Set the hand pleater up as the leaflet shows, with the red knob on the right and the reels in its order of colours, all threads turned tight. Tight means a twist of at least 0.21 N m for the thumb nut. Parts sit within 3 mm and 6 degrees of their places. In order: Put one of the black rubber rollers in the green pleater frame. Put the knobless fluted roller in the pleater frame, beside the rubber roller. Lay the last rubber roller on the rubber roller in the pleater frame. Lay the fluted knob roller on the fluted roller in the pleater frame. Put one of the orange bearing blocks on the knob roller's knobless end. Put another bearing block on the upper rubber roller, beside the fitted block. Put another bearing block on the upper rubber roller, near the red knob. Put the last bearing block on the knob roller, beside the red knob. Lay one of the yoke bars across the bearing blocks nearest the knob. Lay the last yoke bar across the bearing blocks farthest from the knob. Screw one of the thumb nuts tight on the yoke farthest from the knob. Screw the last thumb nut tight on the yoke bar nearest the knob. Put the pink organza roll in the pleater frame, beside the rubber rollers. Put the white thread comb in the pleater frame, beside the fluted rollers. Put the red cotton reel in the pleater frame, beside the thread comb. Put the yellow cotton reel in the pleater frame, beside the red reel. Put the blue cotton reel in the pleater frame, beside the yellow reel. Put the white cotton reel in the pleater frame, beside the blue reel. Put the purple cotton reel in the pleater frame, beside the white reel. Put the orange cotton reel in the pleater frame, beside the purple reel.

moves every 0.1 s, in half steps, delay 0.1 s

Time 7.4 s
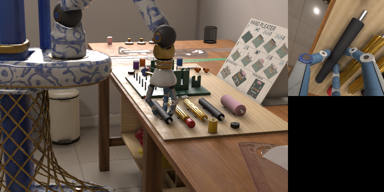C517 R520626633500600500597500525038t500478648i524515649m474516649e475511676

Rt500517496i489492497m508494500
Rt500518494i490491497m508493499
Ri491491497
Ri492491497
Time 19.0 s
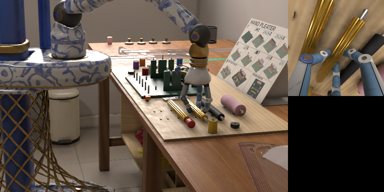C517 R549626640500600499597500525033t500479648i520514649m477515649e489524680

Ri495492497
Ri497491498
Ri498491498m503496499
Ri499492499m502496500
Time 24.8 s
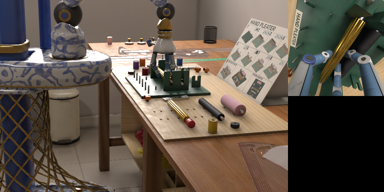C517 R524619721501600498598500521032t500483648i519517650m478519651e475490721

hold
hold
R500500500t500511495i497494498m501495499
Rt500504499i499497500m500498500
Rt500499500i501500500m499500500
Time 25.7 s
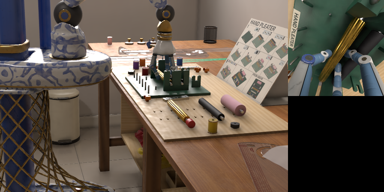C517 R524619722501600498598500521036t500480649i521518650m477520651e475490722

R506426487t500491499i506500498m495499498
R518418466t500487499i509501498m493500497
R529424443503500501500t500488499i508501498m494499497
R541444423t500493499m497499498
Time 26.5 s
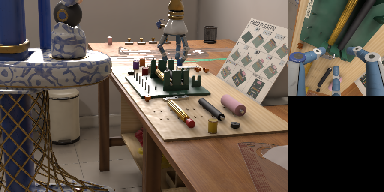C517 R536596699501600499597500522056t500464646i531519647m469519647e470488712

R552514406m500499500
R551520407
R551524407
R549530407499498498500
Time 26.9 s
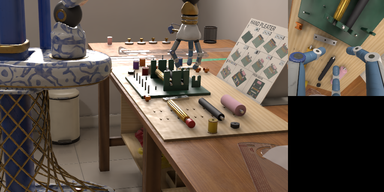C517 R546599679500600500597500523056t500464646i531518647m469518647e480498702

R549536409
R548542412
R547546414499500498500
R542552424
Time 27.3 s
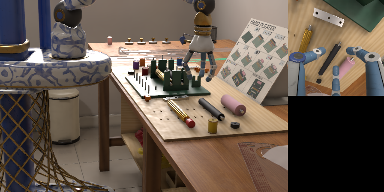C517 R556606660500600500597500524056t500464646i531518647m469518647e489514691

R536554437499498498500
R524548460
R512536479
R504520492
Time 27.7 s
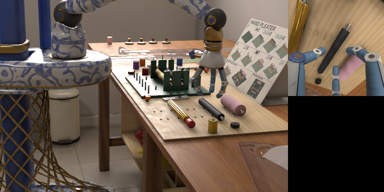C517 R562615649500600501597500525056t500464646i531518647m469518647e494526685

R502506499
hold
hold
R502508493
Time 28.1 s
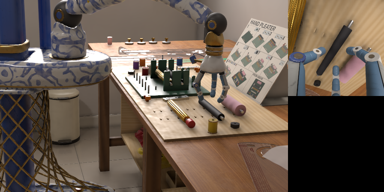C517 R563618648500600500597500525056t500464646i531518647m469518647e495528685

R504518486
R504528482
R504534482
R502532489
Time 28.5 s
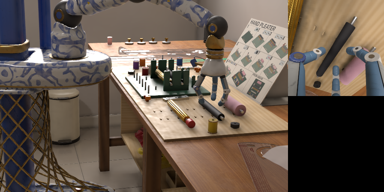C517 R563621646500600500597500525056t500464646i531518647m469518647e495532683

R501526496
R500514500
hold
hold
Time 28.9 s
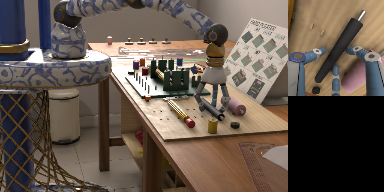C517 R563627645500600500597500525056t500464646i531518647m469518647e496536682

hold
hold
Rt500510500i492495500m508495500
Rt500509503i494497502m506497502
Rt500513500i493496502m506497502
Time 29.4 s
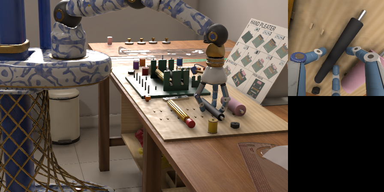C517 R563627645501600500597500525048t500469647i528516647m472516647e496536682

Rt500516498i492496501m508496501
Rt500518495i491495499m509495499
Rt500517495i490494498m510494498
Rt500518494i490493497m510492497
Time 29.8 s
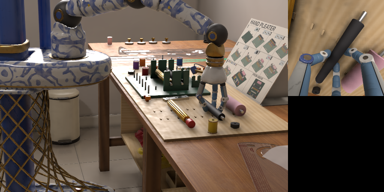C517 R563626645500600500597500525034t500479648i524515649m478515649e496536682

Rt500518494
Ri492493498m507492498
Rm506492498
Ri494493498
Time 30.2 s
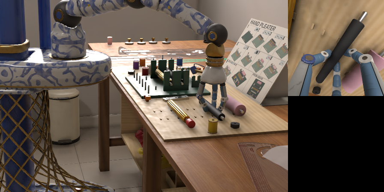C517 R563626644500600500597500525032t500480649i522515650m479515650e496536682

hold
R503500501
R503486501
R502468506
R493442523502500499500
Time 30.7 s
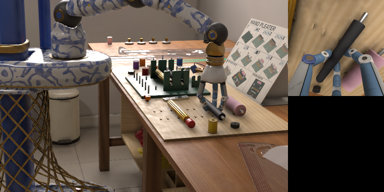C517 R563624645501600500597500525033t500481649i522517650m479516650e496534683

R483426544
R475422568503500501500
R470432584
R465442595503500503500
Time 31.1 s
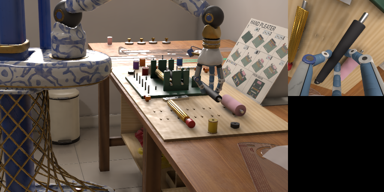C517 R560611655501600501597499525033t500481649i522517650m479516650e492521687

R464450599505500502500
R463458601
R461462602
R460468605503500503500
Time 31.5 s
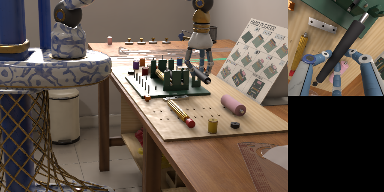C517 R551601678501600503597499525033t500481649i522517650m479516650e483501701

R460472607505500502500
R460476607505500502500
R460480607
R460486607503500503500
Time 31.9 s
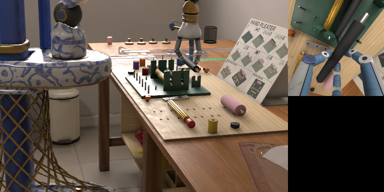C517 R544596697500600505597499525033t500481649i522517650m479516650e477493708

R460492607505500502500
R465500601
R467510589505500502500
R476518561
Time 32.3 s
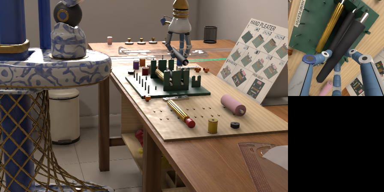C517 R537596719499600507597499525033t500481649i522517650m479516650e470487717

R488522534
R494514513
R499504504
R500498500
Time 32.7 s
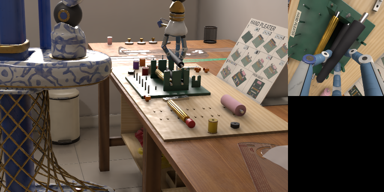C517 R534599726498600508597500525033t500481649i522517650m479516650e471487719

hold
hold
R500504500
R501508502502498499500
R501512502
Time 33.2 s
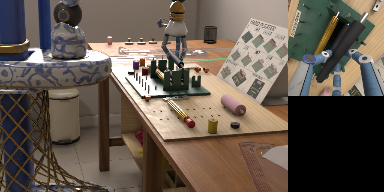C517 R534600726498600508597499525033t500481649i522517650m479516650e471487719

R500514500
R499516498
R501514497
R501508496
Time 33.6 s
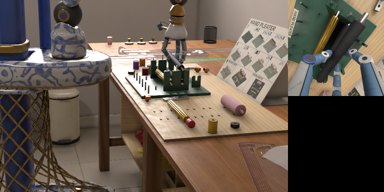C517 R534603726498600509597499526033t500481649i522517650m479516650e473488718

R502504493497500499500
R500504494496500499500
R499504498493500498500
R500506500490500497500
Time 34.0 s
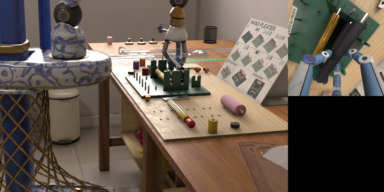C517 R535605725499600508597499526033t500481649i522517650m479516650e474489719

R500506500489500498500
R500506500489500498500
R500504500
R499502498496500499500
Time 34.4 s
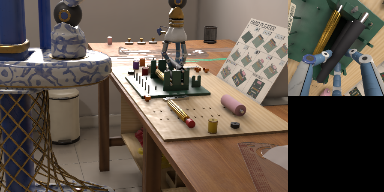C517 R535606725500600501597500526033t500481649i522517650m479517650e474489722

hold
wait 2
R500498500
R499500503
R498510501
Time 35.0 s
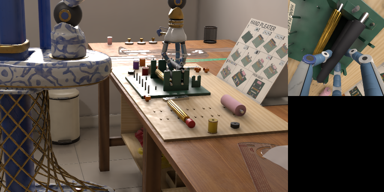C517 R535607725501600499597500526033t500482649i522517650m479517650e474489723

R498522501
R500528500
R500526500
R498514501
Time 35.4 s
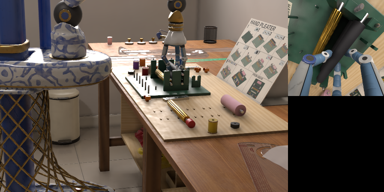C517 R535611725500600499597500526033t500482649i522517650m479517650e476491723

hold
R500498500
R500498500
R500500500t500512495i495493498m505493498
Rt500504498i498498499m502497499
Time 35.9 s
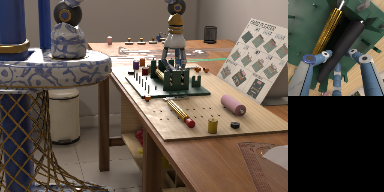C517 R534613725501600499597500526033t500482649i522517650m479517650e478492723

R500498500t500499500i501500500m499500500
Rt500499500i501500500m499500500
R500496500t500498500i502501500m498501500
R500482500t500498500i503501500m498501500
R499464498t500494499i505501499m496501499
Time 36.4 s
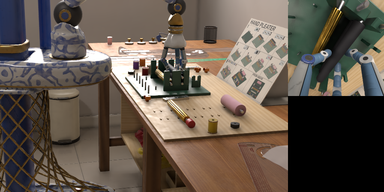C517 R535613725501600499597500526038t500479649i524519650m477518650e478492723

R499440485t500491498i506500497m494500497
R499426466t500488498i508501497m492501497
R499434435t500490499m493501498
R500454407t500494499i503500499m496500499
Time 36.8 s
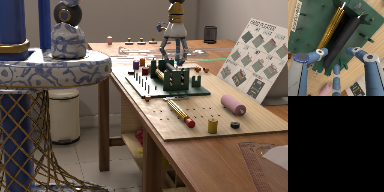C517 R534598718501600499597499526055t500467647i531519647m470519647e469486720

R501476392i500499499
R501492386
R500504384500500500500i499499500
R500514384
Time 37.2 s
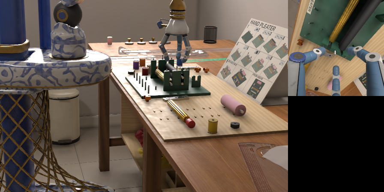C517 R534595698501600499597500526056t500464646i532519646m469518647e468486714

R499520386
R500524388500502500500
R500530388
R500534388
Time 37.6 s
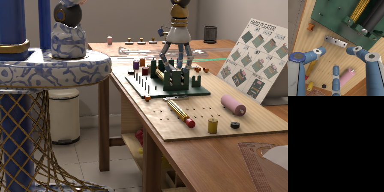C517 R534600674500600500597500525056t500464646i531518647m468518647e472491704

R499540391
R500544394
R501550404
R501554417499500498500
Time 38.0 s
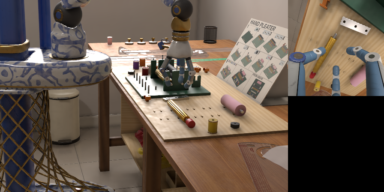C517 R534608651500600500597500525056t500464646i531518647m468518647e477500691

R500548445
R500536470
R501518491
hold
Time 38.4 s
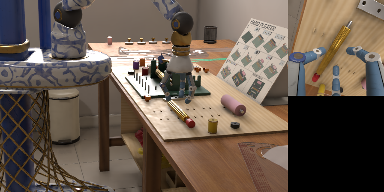C517 R534617641500600500597499525056t500464646i531518647m468518647e480509682

hold
R500500500
R501502497
R502508489
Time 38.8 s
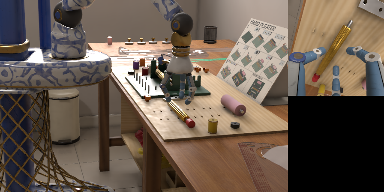C517 R534618641501600500597499525056t500464646i531518647m468518647e480509682

R504516480
R505526473
R505534473
R502534482
